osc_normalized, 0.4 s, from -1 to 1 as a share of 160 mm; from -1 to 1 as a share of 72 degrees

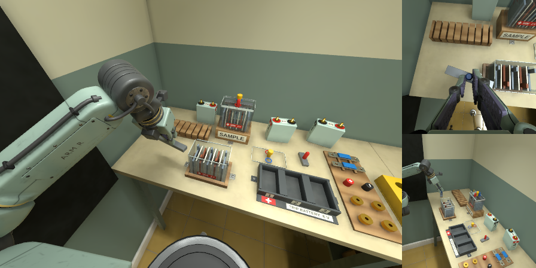R 597 90 167, 44 -11 -89, -25 -97 0, 13. Base. Head -2 42. Camera 240 -3 497, 74 -3 -67, -3 -100 0

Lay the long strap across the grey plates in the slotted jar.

[-0.041, -0.571, 0.058, -0.002, -0.001, 0.133, 1.00, 0.000, 0.000, 0.000, 0.000, 0.000]
